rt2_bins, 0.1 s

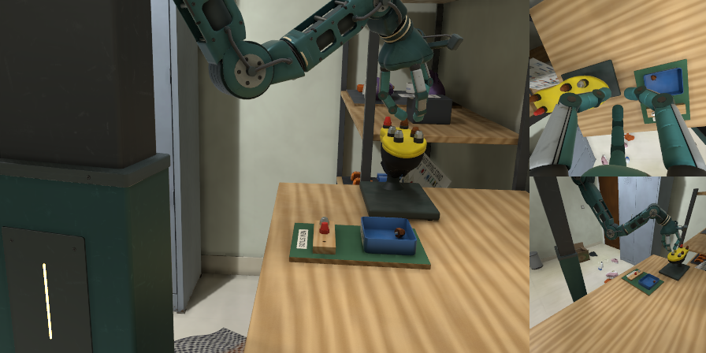R 422 -395 1060, 16 -20 -97, -80 54 -25, 24, tips 0 -20 153, 18 10 153, -17 10 152. Base. Camera -694 -429 1207, 93 28 -25, 29 -96 1

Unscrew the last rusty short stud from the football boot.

0 128 128 128 128 128 128 214 128 128 128 128 128 128 128 128 128 139 128 128
